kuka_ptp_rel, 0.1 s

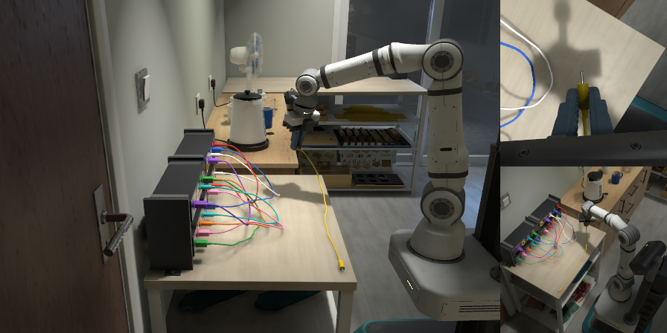R joints 27 2 107 -10 59 36, 460 -236 161, 13 -23 -97, -85 -52 1, 11. Torso joints 275. Base. Camera 637 1154 624, -2 -93 -36, -100 2 -1

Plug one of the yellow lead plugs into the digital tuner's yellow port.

PTP_REL {A1 -2.24, A2 1.13, A3 -2.15, A4 0.25, A5 0.82, A6 -1.90}
GRIP(0.0)
